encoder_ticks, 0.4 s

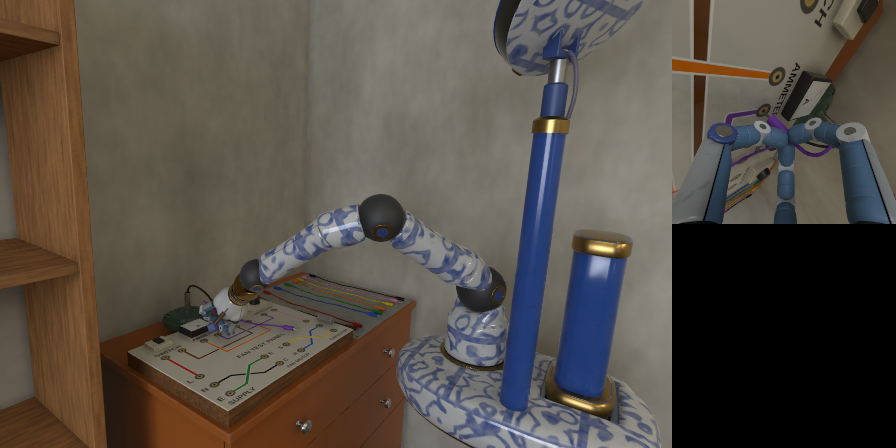R joints -63 53 -40 86 -16 19 67, 660 292 978, 71 -12 -69, 69 -10 72, 3, tips 0 -5 128, 9 7 132, -9 8 132. Torso joints 573. Base. Camera -157 940 1439, 55 -81 -18, -82 -57 4
1336,2653,1597,3023,1867,2266,2813,3,0,-5,128,9,7,132,-9,8,132,573,0,0,2048

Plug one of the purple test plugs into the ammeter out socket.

1342,2667,1602,3018,1870,2264,2814,0,0,-7,131,3,2,129,-3,2,129,572,0,0,2048
